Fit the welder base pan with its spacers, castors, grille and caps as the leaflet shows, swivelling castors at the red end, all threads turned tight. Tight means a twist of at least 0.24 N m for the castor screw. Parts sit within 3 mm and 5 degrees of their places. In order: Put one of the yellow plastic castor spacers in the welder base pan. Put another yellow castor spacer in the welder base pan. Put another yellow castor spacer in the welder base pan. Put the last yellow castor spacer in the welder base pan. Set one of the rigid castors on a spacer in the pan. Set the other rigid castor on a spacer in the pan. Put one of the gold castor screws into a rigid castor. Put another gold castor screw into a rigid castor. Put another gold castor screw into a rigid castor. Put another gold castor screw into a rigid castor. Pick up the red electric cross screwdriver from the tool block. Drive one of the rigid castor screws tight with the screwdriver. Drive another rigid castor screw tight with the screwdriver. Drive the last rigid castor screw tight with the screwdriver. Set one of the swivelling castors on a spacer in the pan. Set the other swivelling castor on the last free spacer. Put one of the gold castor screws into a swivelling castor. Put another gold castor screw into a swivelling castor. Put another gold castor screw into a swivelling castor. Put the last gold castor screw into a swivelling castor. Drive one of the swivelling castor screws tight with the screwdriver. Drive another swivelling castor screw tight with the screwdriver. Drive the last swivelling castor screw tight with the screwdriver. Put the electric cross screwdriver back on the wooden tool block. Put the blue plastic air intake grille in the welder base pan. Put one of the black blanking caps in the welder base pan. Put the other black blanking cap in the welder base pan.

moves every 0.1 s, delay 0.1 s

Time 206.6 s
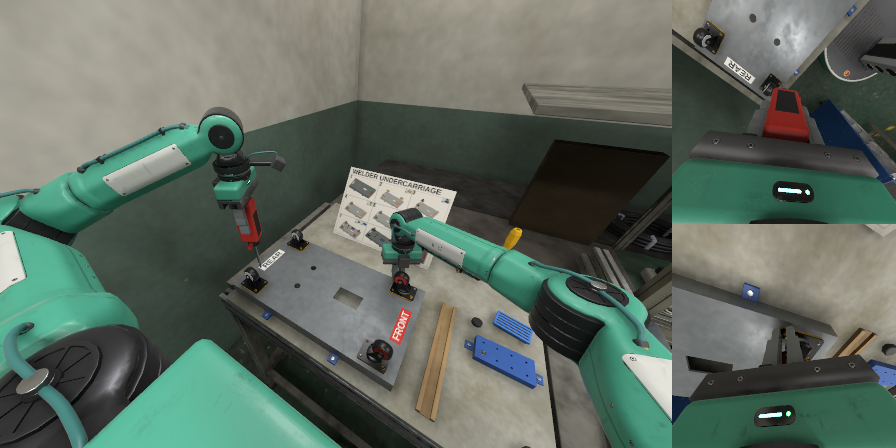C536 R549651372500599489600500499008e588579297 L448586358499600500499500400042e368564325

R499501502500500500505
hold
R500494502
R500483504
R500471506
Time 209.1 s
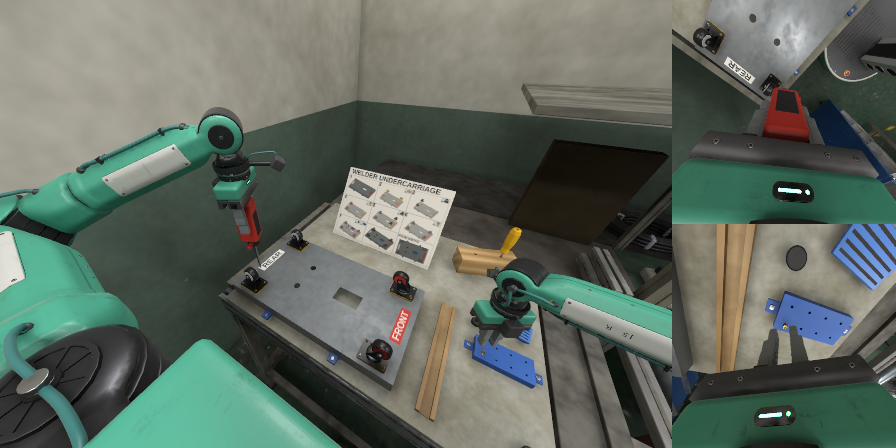C536 R595649321500599489600500499017e644574252 L447586358499600501499500400042e367564325

hold
R501509500
R501517499
R500522498e501507497
R500521499e501506497
R500514499
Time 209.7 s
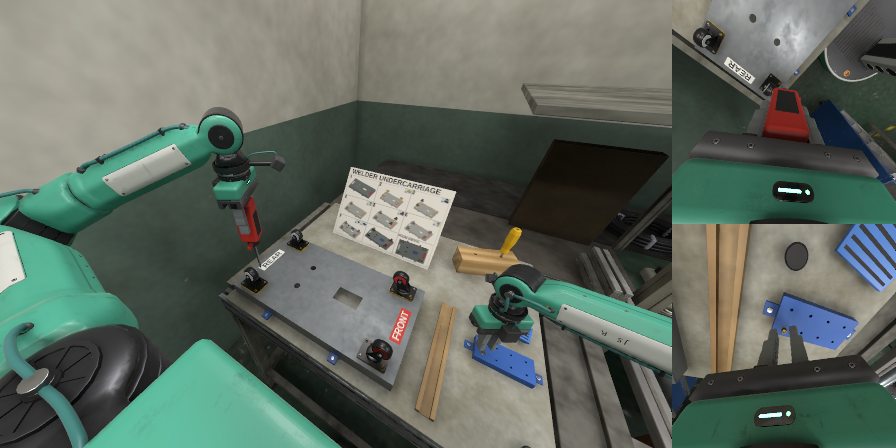C536 R595654320500599489600500499017e643576252 L447586358499600501499501400042e367564326

hold
R499501501
R499500501500501500483
hold
R500501501
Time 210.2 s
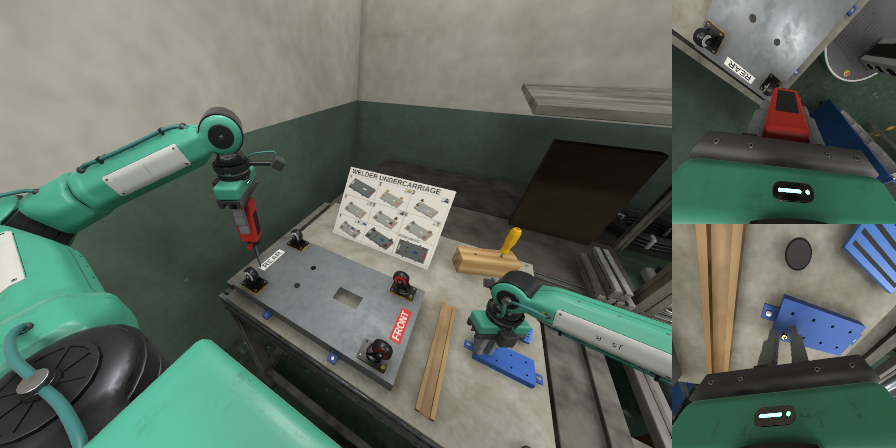C536 R595657320500599489600500499009e643577252 L447586358499600501499501400042e367564326

hold
hold
hold
R500488502
R497476502
R484468503
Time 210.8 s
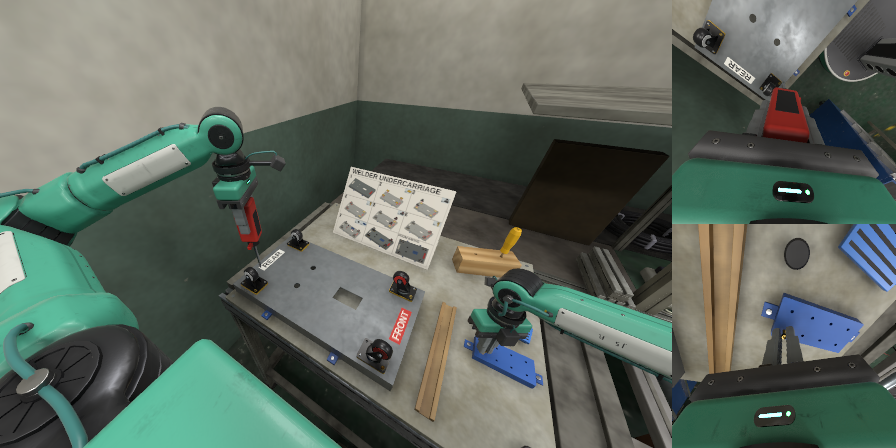C536 R595654320500599490600500498008e643576252 L447586358499600500499500400042e367564325

R468469504
R454475507
R447483508
R444488507e479494530
R444488507e477493531 Le501499501
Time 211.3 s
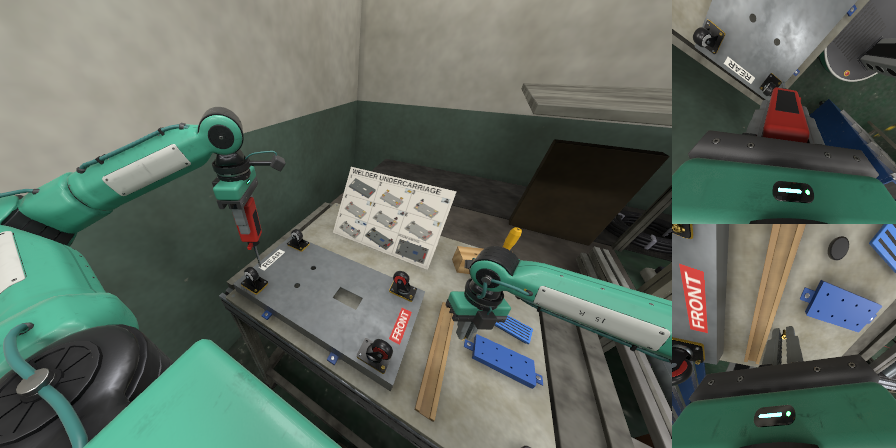C536 R578642322500599489600499498008e638571261 L447586358499600501499501400042e368564326

R444487507
R444488507
R443487508500499501500
R444489507
R445488507
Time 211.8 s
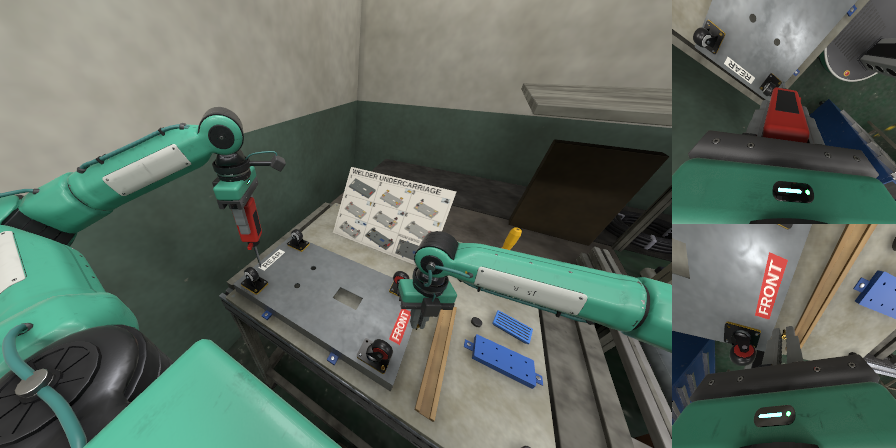C536 R546634325500599489600500499008e623569278 L447586358499600501499500400042e368564326

R445489507
R448498506
R456510503
R474524499
R490533497
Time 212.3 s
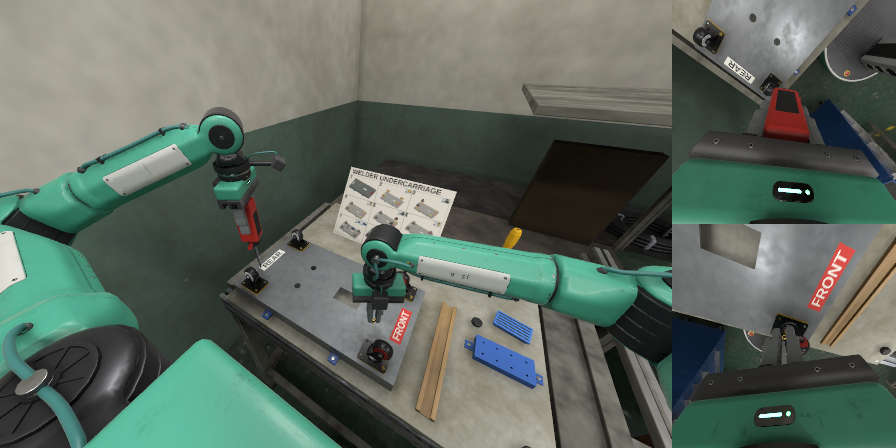C536 R521633326500599489600500499008e605569292 L448586358499600501499500400042e368564326

R500532497
R501526497
R500514499
R499506500
hold
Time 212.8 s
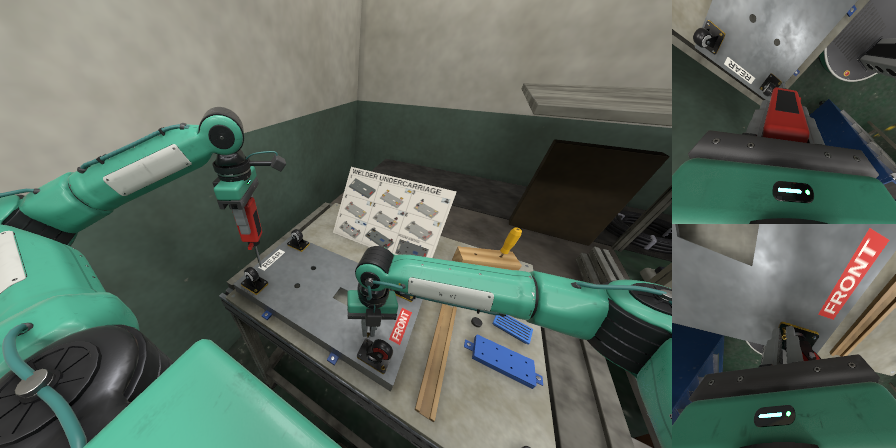C536 R520645325500599489600500499008e602576292 L448586358499600501499500400042e368564326

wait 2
R500503500
R499505499
R499506498
R499506498
R500507499
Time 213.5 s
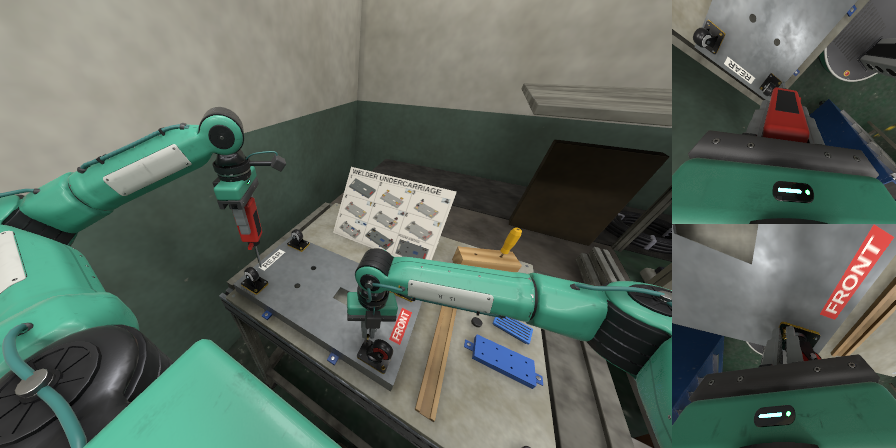C536 R520647324500599489600500499008e602577292 L448586358499600501499500400042e368564326

R500507500
R500507501
R500507501
R500507501
R499507501
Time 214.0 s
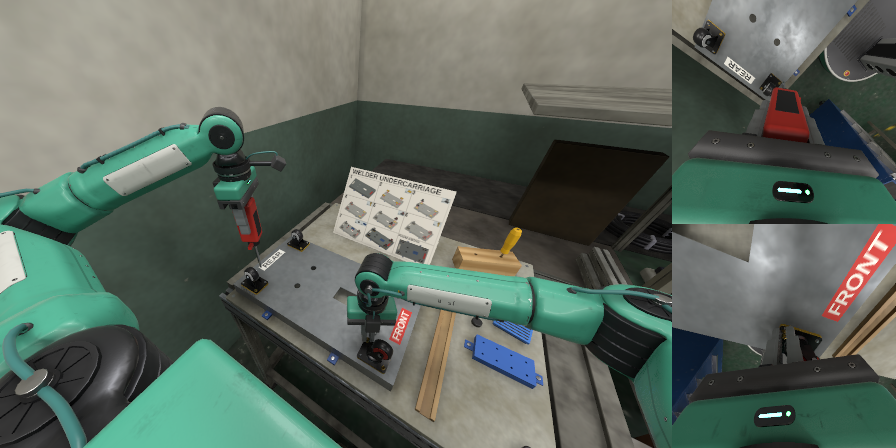C536 R520650323500599489600500499008e602579292 L448586358499600501499500400042e368564326

R499507502
R500507501
R500501501
hold
hold
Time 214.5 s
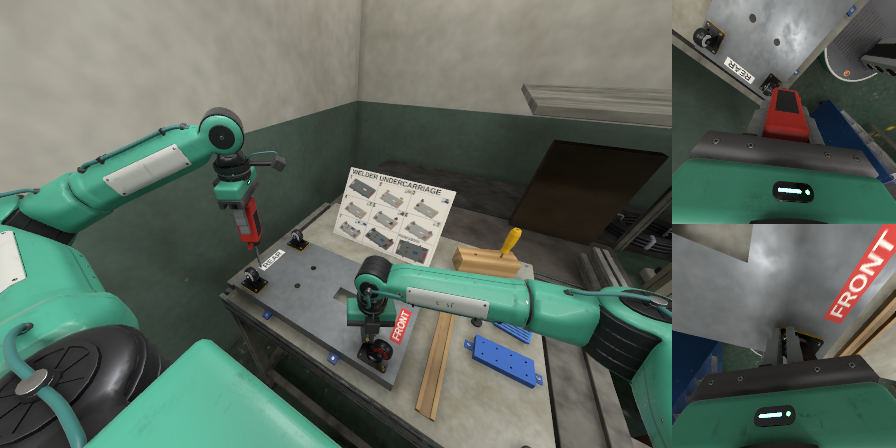C536 R520651324500599489600500499008e602580292 L448586358499600501499501400042e368564326

hold
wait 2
R500501501500500500510
R500501501500500500505
hold
hold
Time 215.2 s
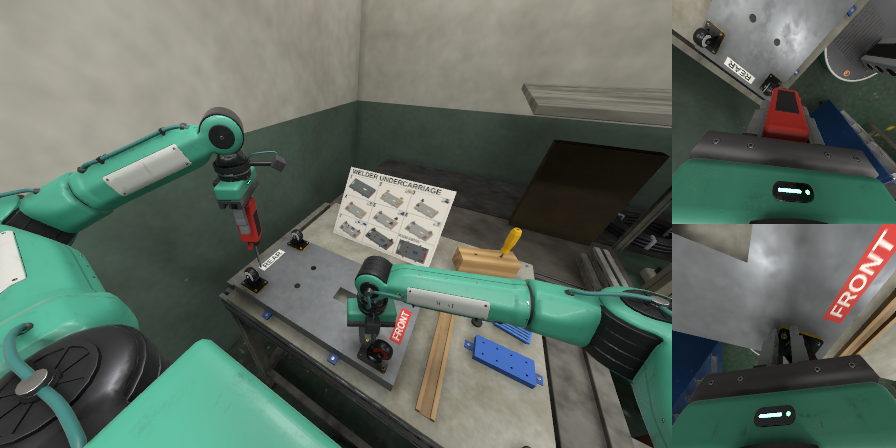C536 R520651323500599489600500499018e602579292 L448586358499600501499501400042e368564326

R500497502 L505501499
R500487504 L519502492
R500475506 L533503485
R500465507 L543503480
R505462503 L546504478
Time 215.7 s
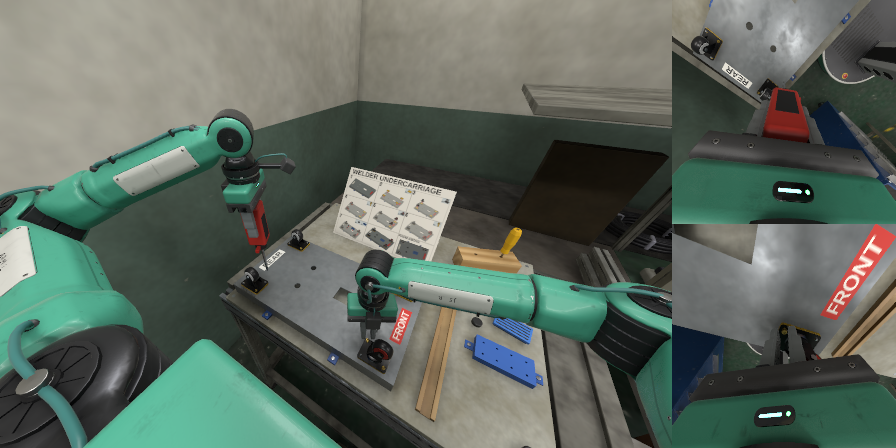C536 R520645324500599489600500499013e603576292 L455587355498600501499501400042e372563331

R516465493501500500500 L546504478
R529473482502500500500 L546504478e541496535
R539483473502500500500 L547503477e544493534
R543491468501500500500 L547503477
R545494467501500500500 L547503478
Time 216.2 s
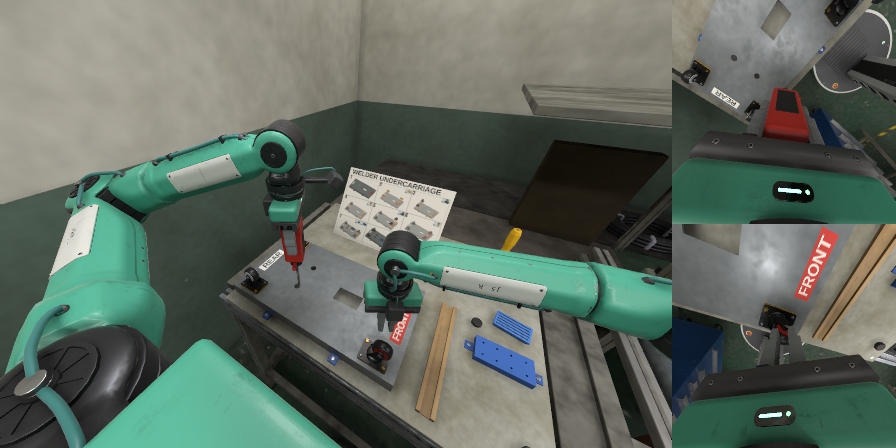C536 R531629318499600492600501499013e615567285 L479589343498600501499501400042e392562349

R545493466502499499500 L547503478e555485527
R544494466 L546503478e554483523
R543494466501500500500 L545503478e556486520
R544494466501500500500 L546504479499500499500e559491517
R545493466501500500500 L545507480e559493513
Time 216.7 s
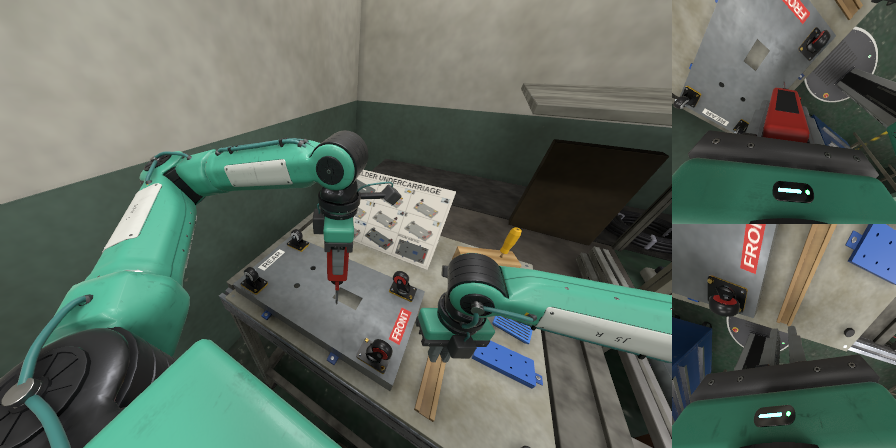C536 R554626300500600496600500500013e636563264 L503590331498600501499501400042e418557362

R544494467501500499500 L539515482e552498509
R543493468502500499500 L529526486
R538494470 L514536494
R530495476501499500500 L503540500
R515498489 L498536502
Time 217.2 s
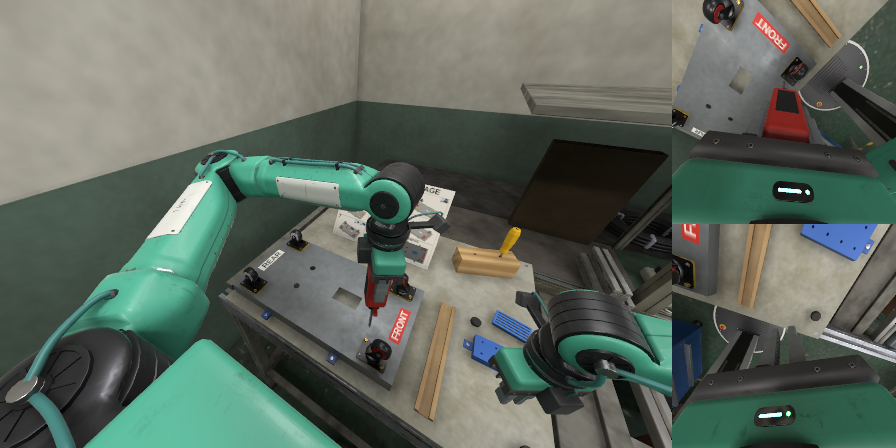C536 R576622283500600500600500500013e651561233 L520600323498600501499501400042e439559367

R505500498 L498527502
L499514503
hold
hold
hold
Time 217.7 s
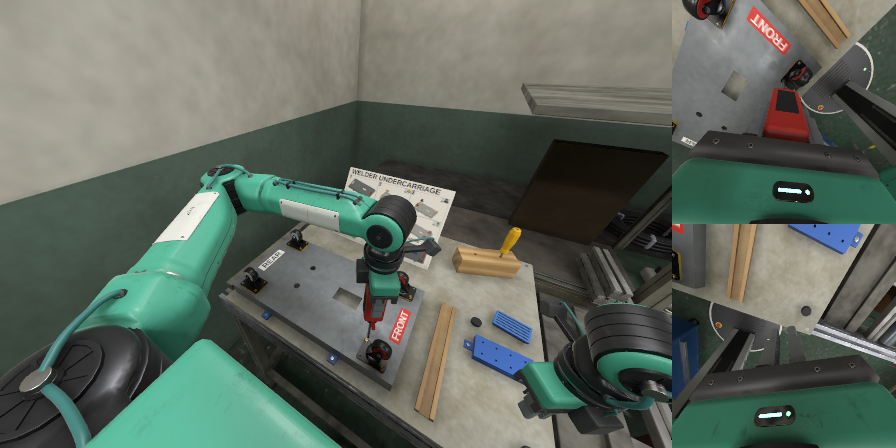C536 R580621280500600500600500501013e654561225 L520612323499600501499501400042e438566367

R499501502
hold
R499501502 L500499502
R499500502
hold
hold
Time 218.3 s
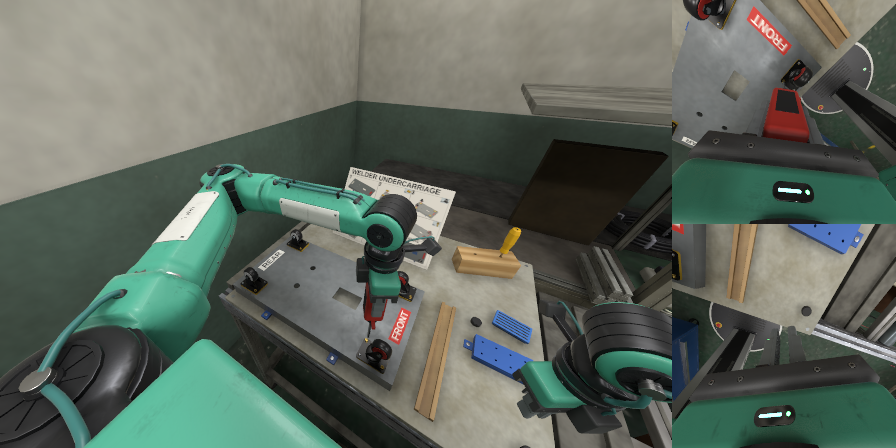C536 R580621280500600500600500501013e653561226 L520611323499600501499501400042e438566367

hold
L498505501
L497509501
L497508501
L499503502
hold
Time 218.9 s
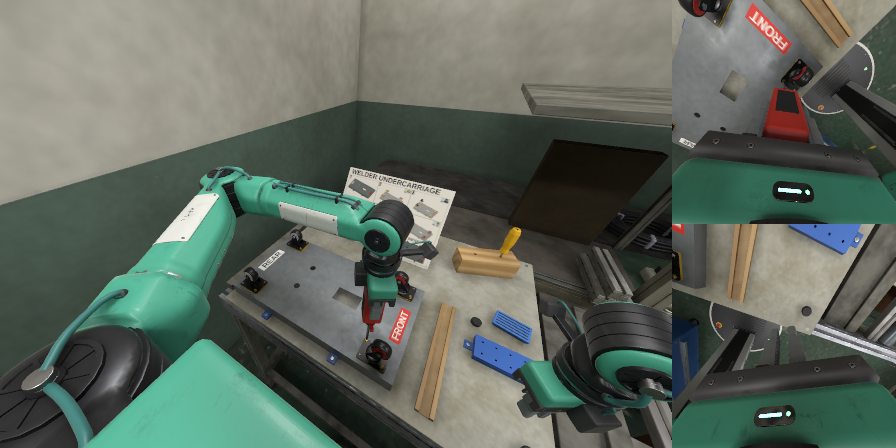C536 R580621280500600500600500501013e653561226 L519614323499600501499501400042e438567367

hold
hold
L499503501
L499506501
L499508501
L500509502
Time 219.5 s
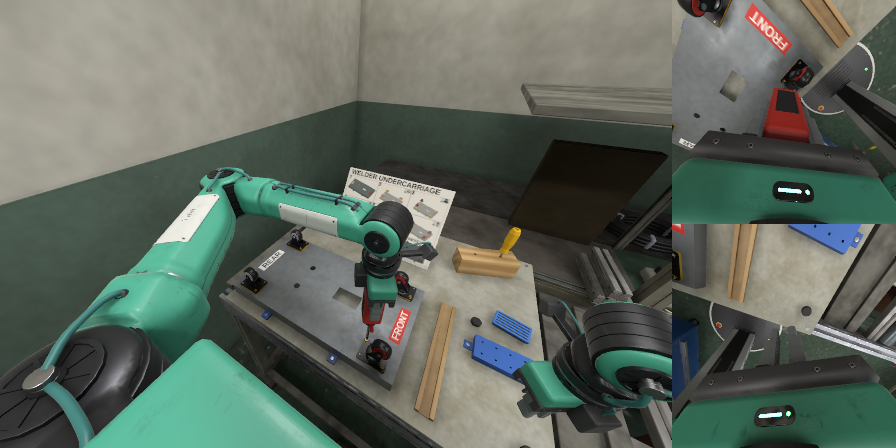C536 R580621280500600500600500501013e654561226 L519614323499600501499501400042e437568367

hold
hold
L499508502
hold
L499508502
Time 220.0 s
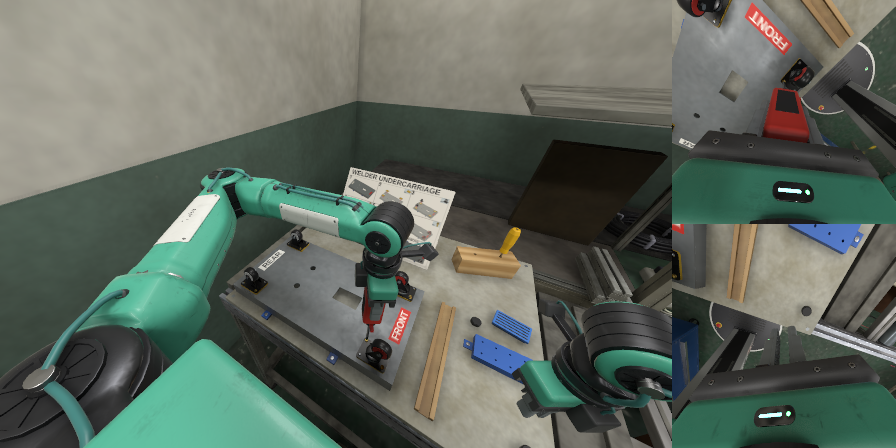C536 R580621280500600500600500501013e654562226 L520615323499600501499501400042e438568367

hold
L499508502
hold
hold
hold
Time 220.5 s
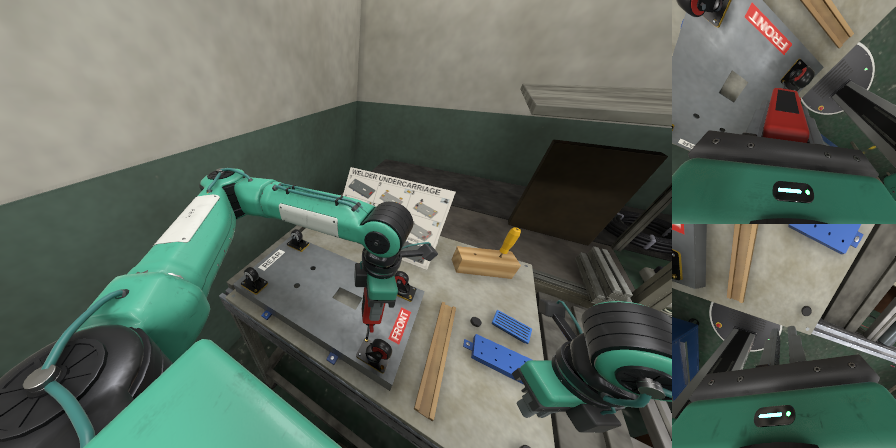C536 R580621280500600500600500501013e654562226 L520615323499600500499500400042e437568367

L499508501
hold
hold
hold
hold
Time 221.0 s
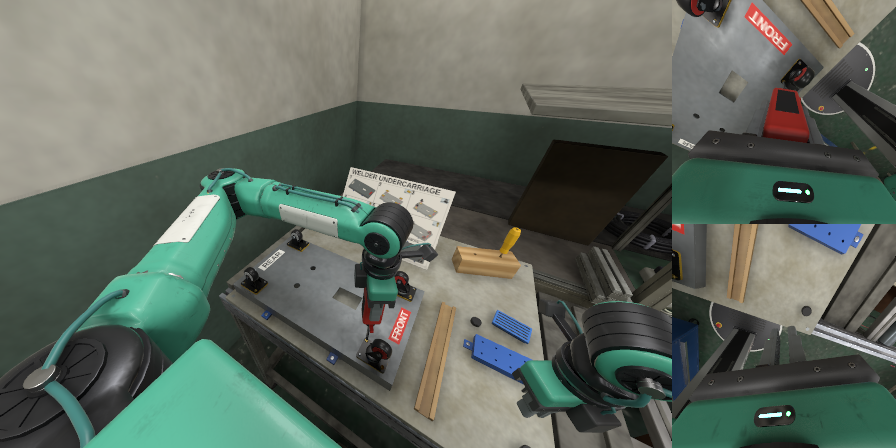C536 R580621280500600500600500501013e654561226 L520615323499600501499501400042e438568367

L499508502
hold
L499508502
hold
hold
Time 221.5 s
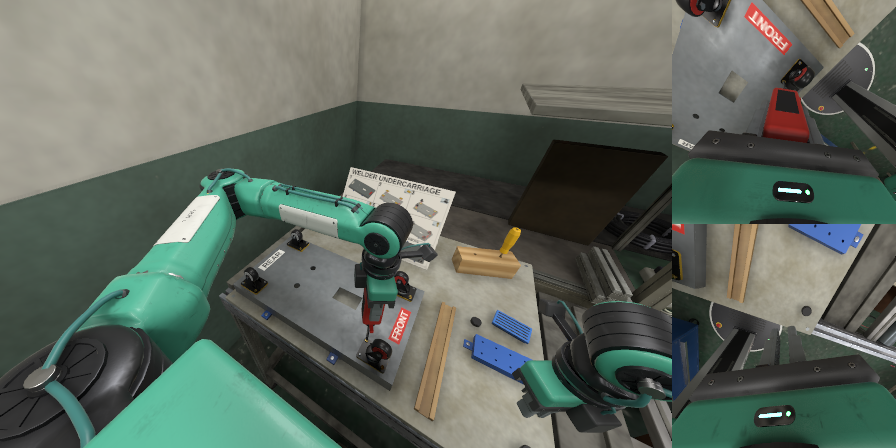C536 R580621280500600500600500501013e654561226 L520615323499600501499501400042e437568367

L499508502
L499509502
hold
hold
hold
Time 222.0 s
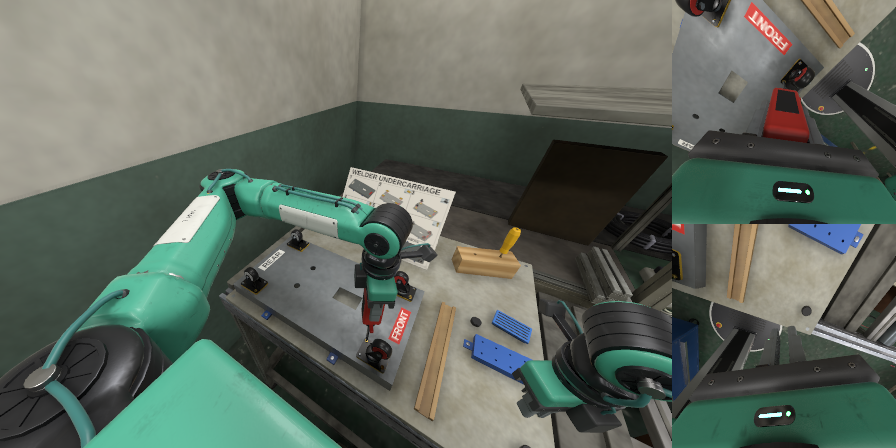C536 R580621280500600500600500501013e654561226 L520616323499600501499501400042e437569367

hold
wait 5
L499509501
hold
hold
L499503501500500501500
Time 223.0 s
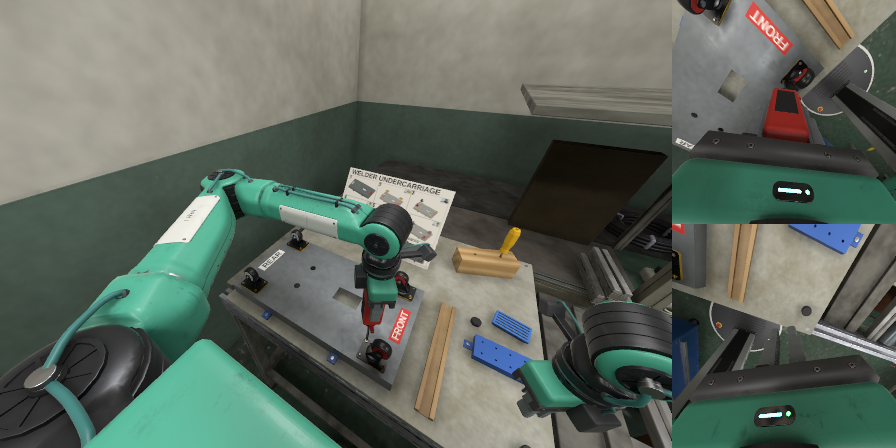C536 R580621280500600500600500501013e654561226 L520616323499600501501501400042e437569367

L499496501500498501500
L499482502500498500500
L499466501
L499455501500499500500
L501451499
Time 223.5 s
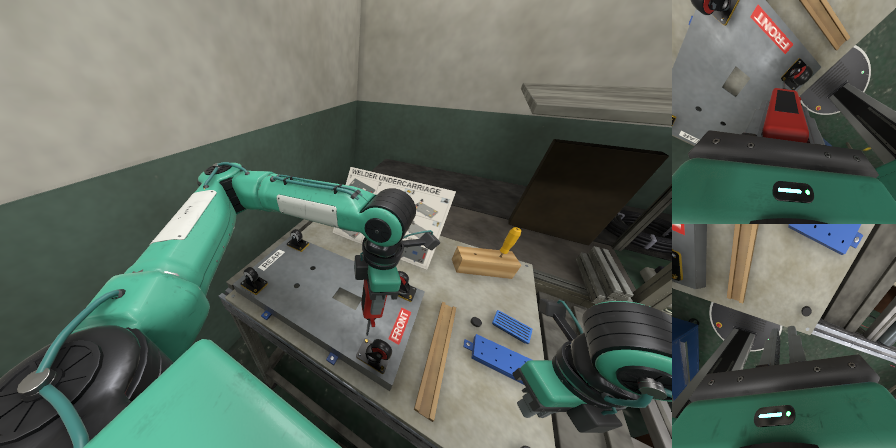C536 R580621280500600500600500501013e653561226 L519606323499600501503501400042e438565367

L508459486499501500500
L515474472499503500500
L518497464500504500500
L517517466500503500500e544499499
L510533479e530509499
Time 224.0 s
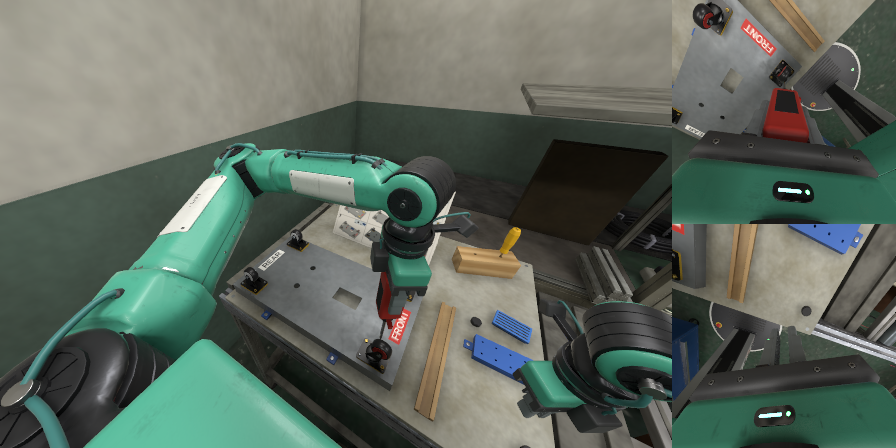C536 R580621280500600500600500501013e653561226 L525593311499600501500501400042e450555367

L503540493499501499500
L499538501
L498530502
L500517501500500500500
hold
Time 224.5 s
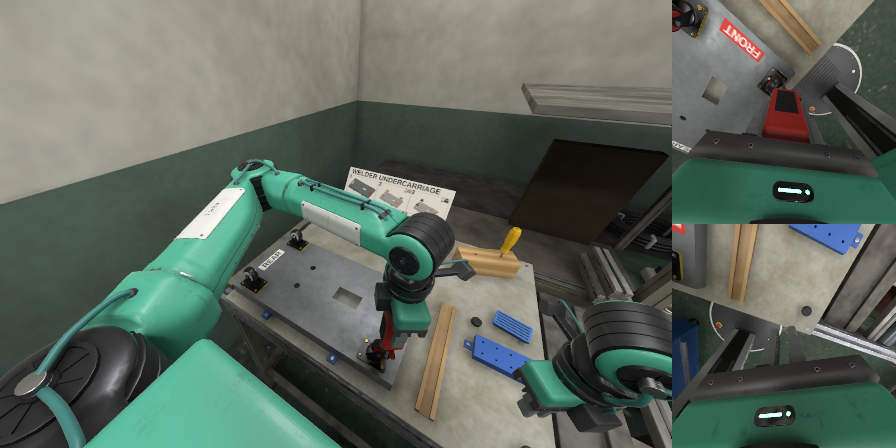C536 R580621280500600500600500501013e653561226 L527610307499600500499500400042e455563367

L500500502
hold
hold
hold
L500505502
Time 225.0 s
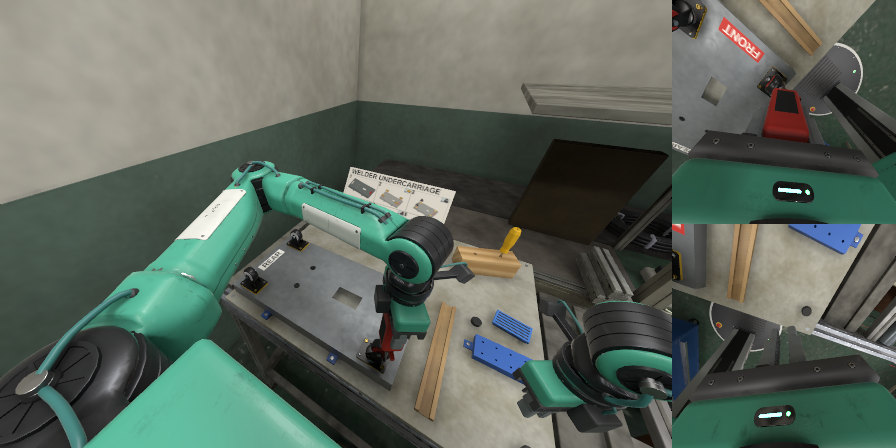C536 R580621280500600500600500501013e653561226 L527611307499600500499500400042e455564367

L499509502
L499508502
hold
hold
hold
L500502501
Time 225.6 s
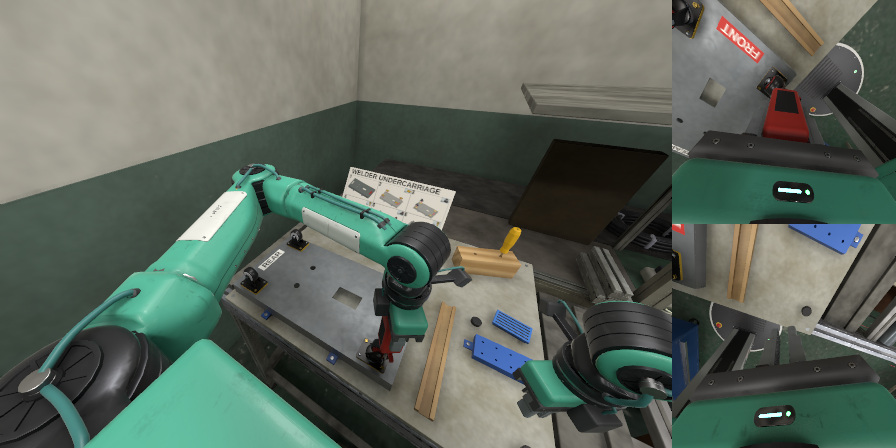C536 R580621280500600500600500501013e653561226 L527613307499600500499500400042e455566367

L499505501
L499507501
L499507502
L499509502
hold
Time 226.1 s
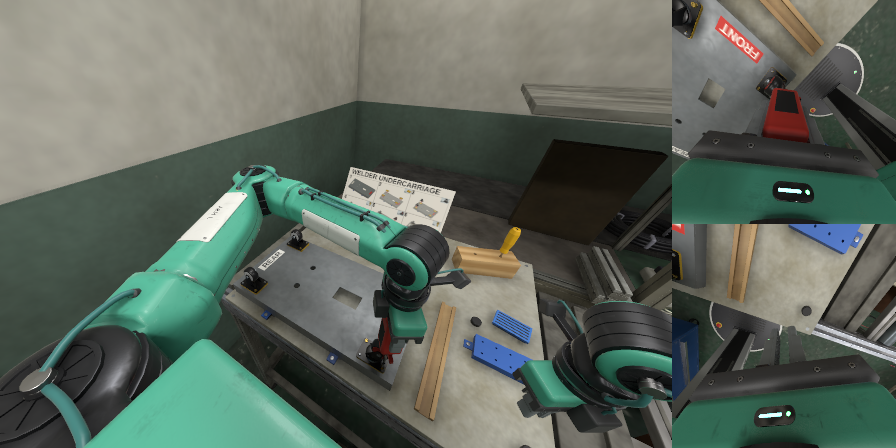C536 R580621280500600500600500501013e654561226 L527615307499600500499500400042e455566367

hold
L500508502
hold
hold
L499508502
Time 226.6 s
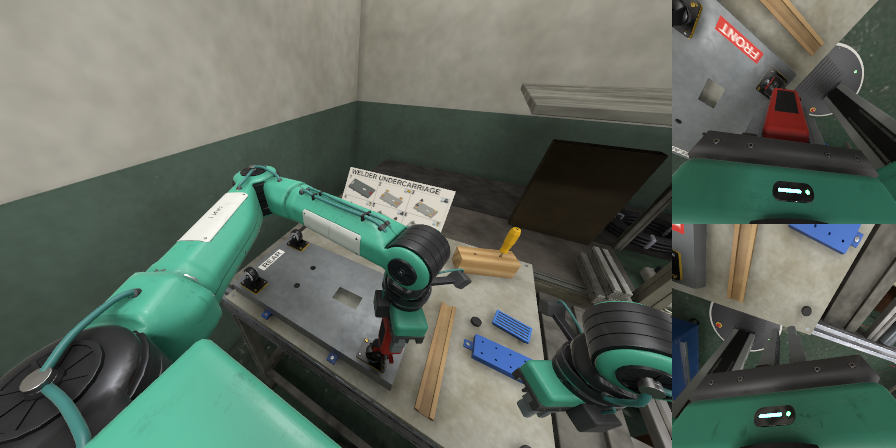C536 R580621280500600500600500501013e653561226 L527615307499600500499500400042e455566367

hold
hold
hold
L499508502
hold
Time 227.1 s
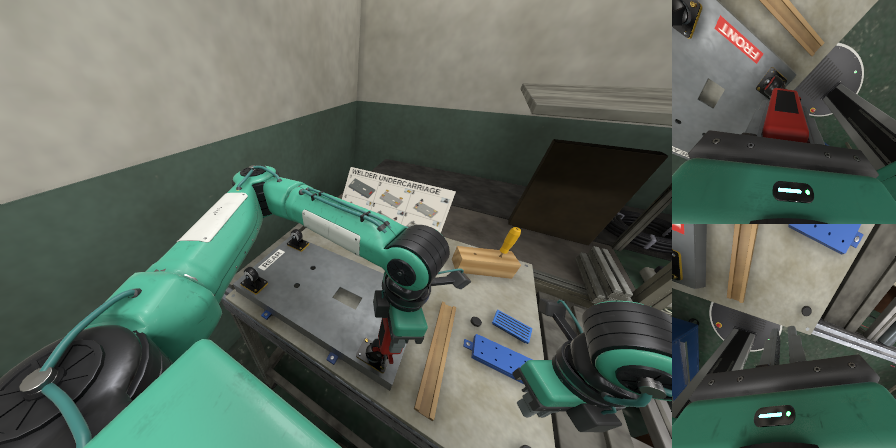C536 R580621280500600500600500501013e653561226 L527615307499600500499500400042e455567367

hold
hold
hold
L499508502
hold
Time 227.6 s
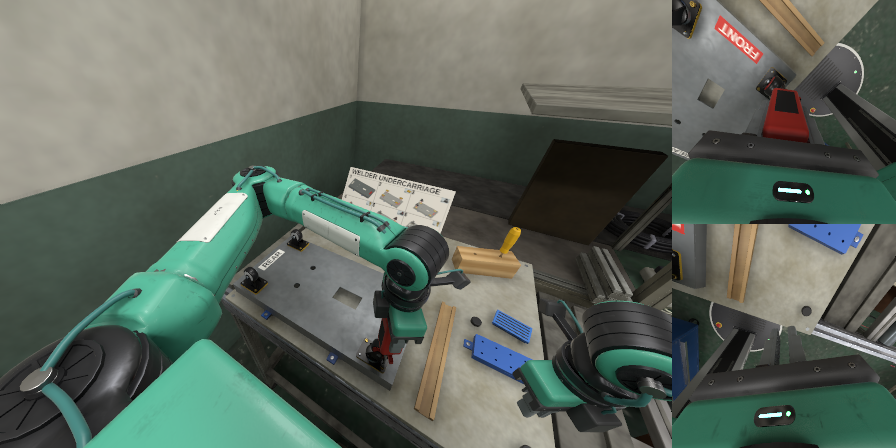C536 R580621280500600500600500501013e653561226 L527615307499600500499500400042e455567367

hold
L499508502
hold
L499508502
hold
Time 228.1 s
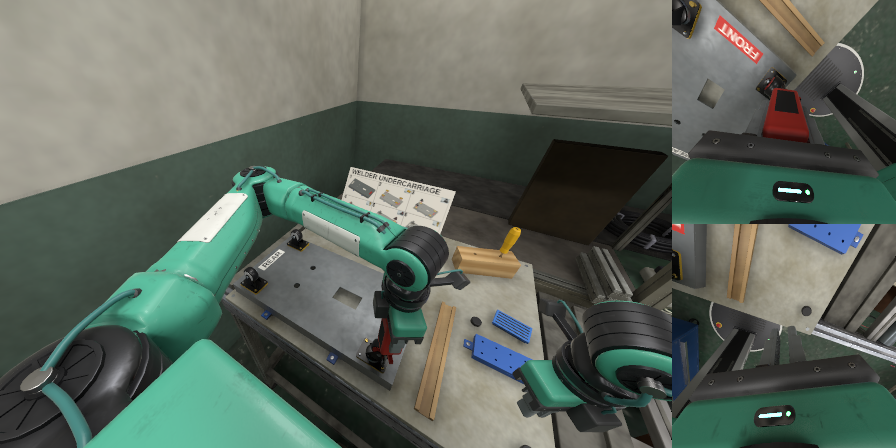C536 R580621280500600500600500501013e653561226 L527615307499600500499500400042e455567367

L499508502
hold
hold
hold
hold
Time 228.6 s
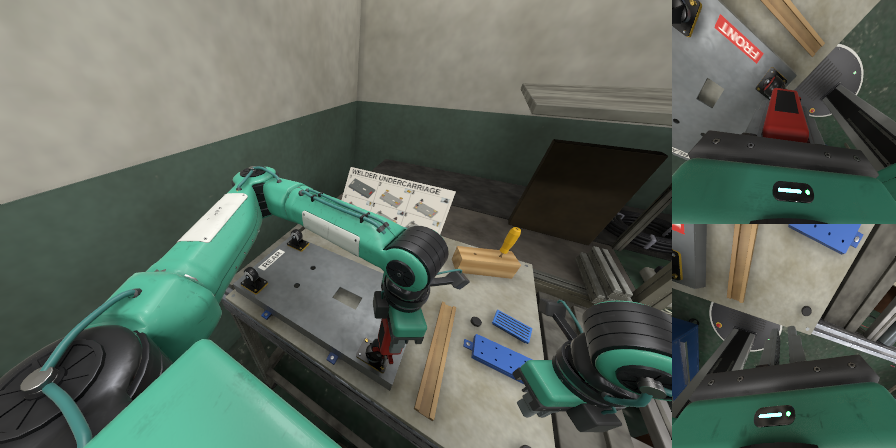C536 R580621280500600500600500501013e654561226 L527615307499600500500500400042e455567367

L499509502
hold
hold
L499508502
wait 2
L499503501500500500500
L499496501500498500500
L499482501500498500500
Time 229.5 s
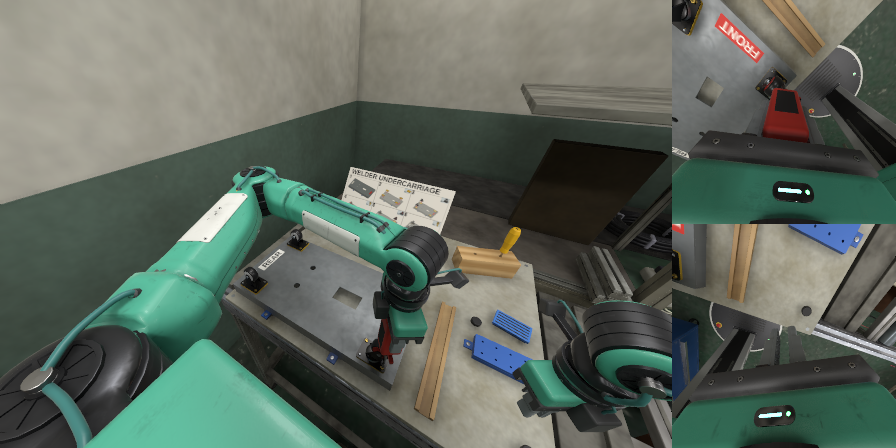C536 R580621280500600500600500501013e653561226 L527615307499600500501500400042e455567367

L499466501
L499455501
L501452504
L508459514
L515472526500501501500
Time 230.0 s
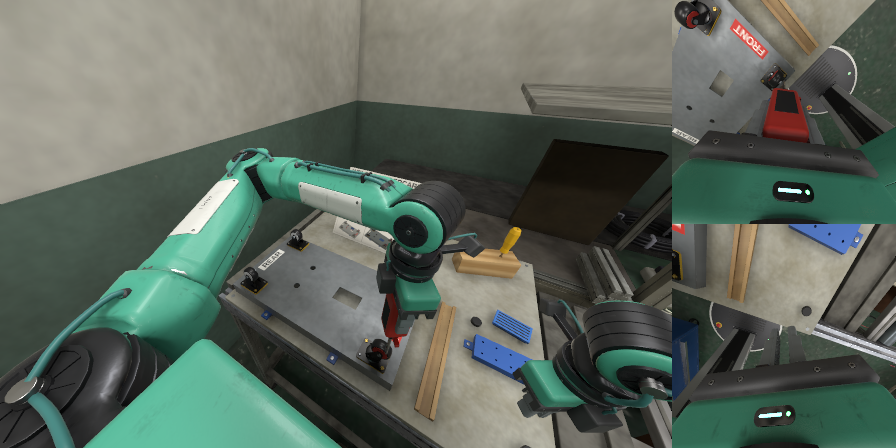C536 R580621280500600500600500501013e653561226 L527596308499600500503500400042e455557367

L521486537
L524496543500501500500
L526501544500501499500e509500499
L526502545e510499499
L526502545501501500500
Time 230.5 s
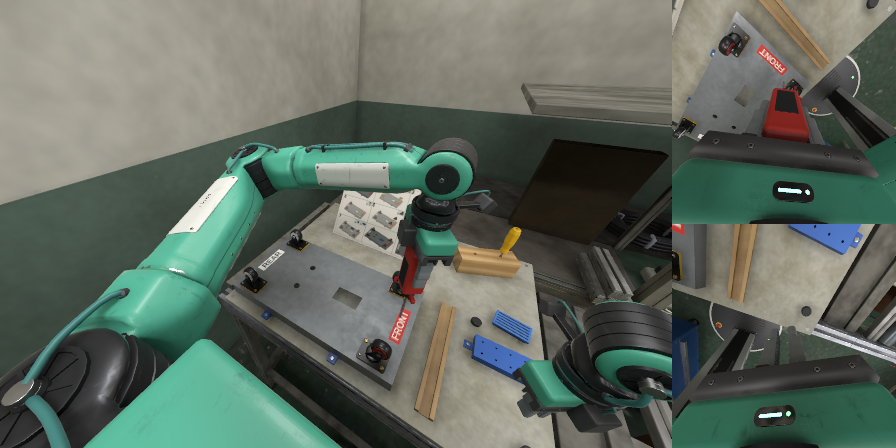C536 R580621280500600500600500501013e653561226 L538590325499600500502500400042e456555366

L526502545501502500500
L527501546
L526503544
L522512540501501499500
L518522533
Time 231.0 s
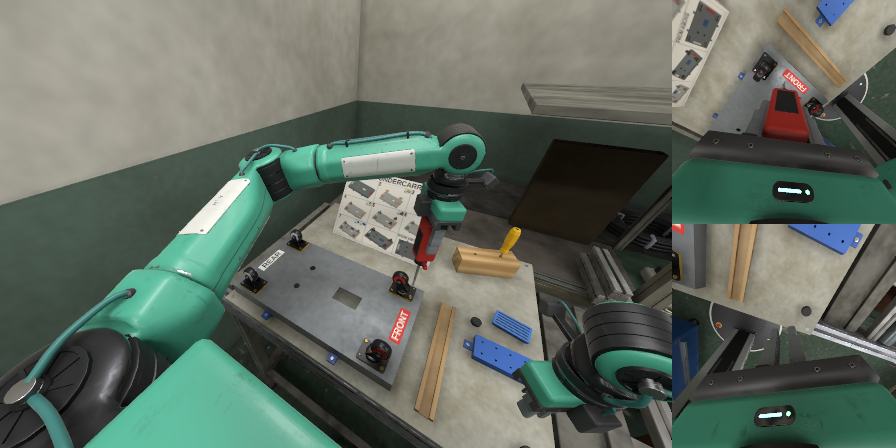C536 R580621280500600500600500501013e653561226 L552591349498600500499500400042e462556366

L511533521500501500500e510512499
L504540508e504515500
L500539501
L499530501
L500517501
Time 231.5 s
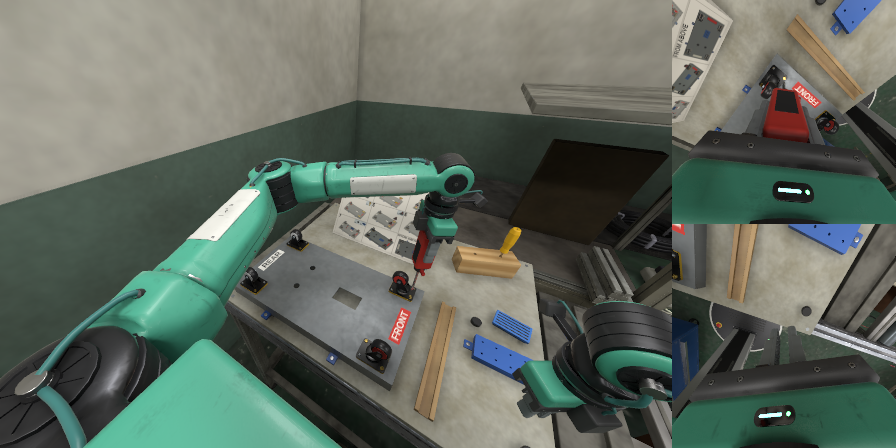C536 R580621280500600500600500501013e653561226 L556608356498600500498500400042e464563366

L500507501
hold
hold
L499505501
L499509500
L500508500
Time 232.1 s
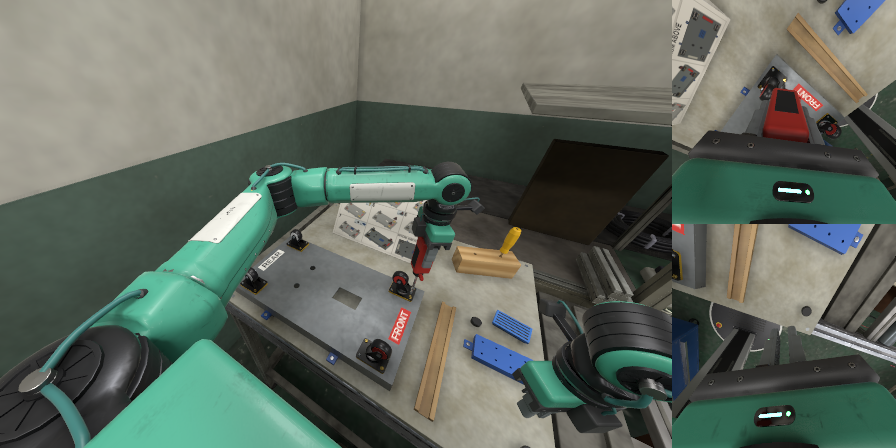C536 R580621280500600500600500501013e653561226 L556612356499600500498500400042e464566366

L500503501
hold
hold
L499502501
L500505501
L500507502
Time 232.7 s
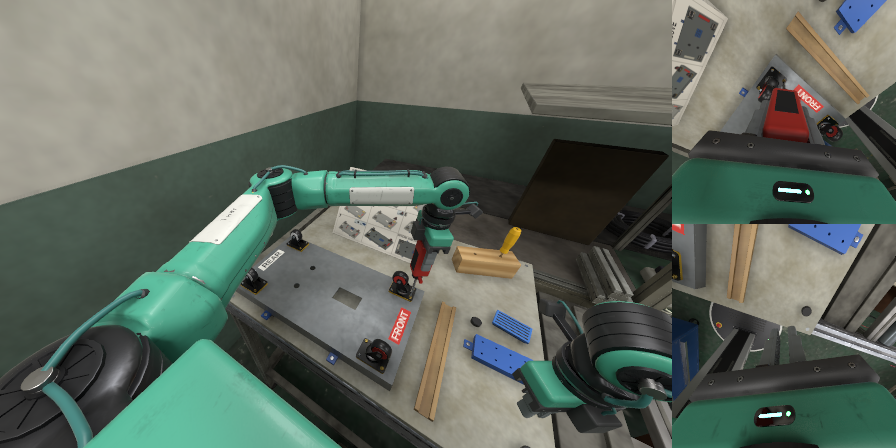C536 R580621280500600500600500501013e653561226 L556614356499600500498500400042e464567366

L499508502
L499509502
L499510502
L499511502
hold
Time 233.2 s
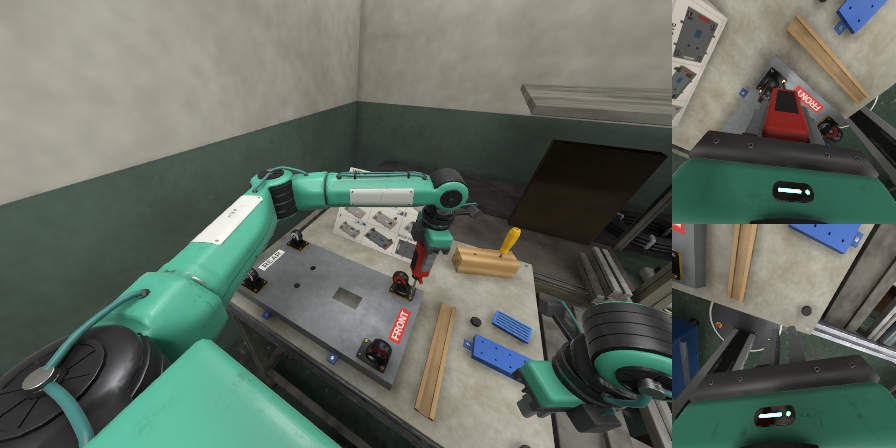C536 R580621280500600500600500501013e654561226 L557614356499600500498500400042e465568366

hold
hold
hold
L499511502
hold
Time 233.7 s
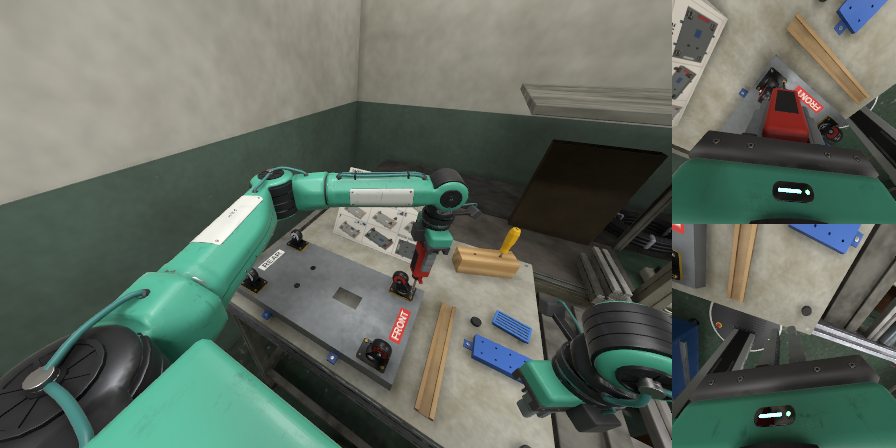C536 R580621280500600500600500501013e653561226 L557615356499600500498500400042e464568366

hold
hold
hold
hold
hold
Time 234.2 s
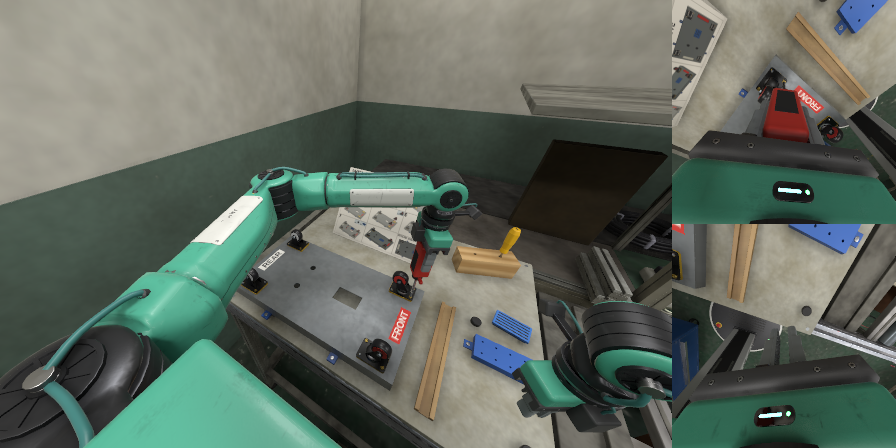C536 R580621280500600500600500501013e653561226 L557615356499600500498500400042e465568366

L499511502
hold
hold
hold
hold
